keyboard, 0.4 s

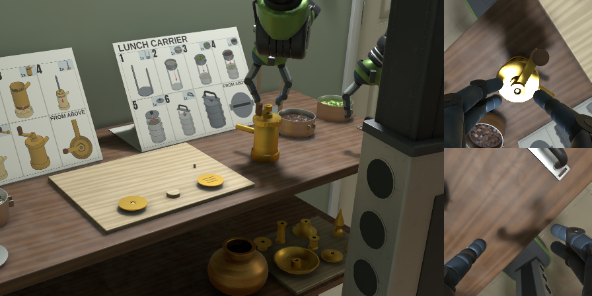R 415 595 1635, 0 100 -1, 99 0 -13, 79, tips 0 -49 146, 12 48 147, -12 48 146. L 138 532 1556, 2 100 -7, -99 3 12, 37, tips 0 28 145, 12 -27 147, -12 -27 147. Base. Camera 700, 1 40 92, 100 -4 0

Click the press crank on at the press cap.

L> a7 r36 s75 i3 j1
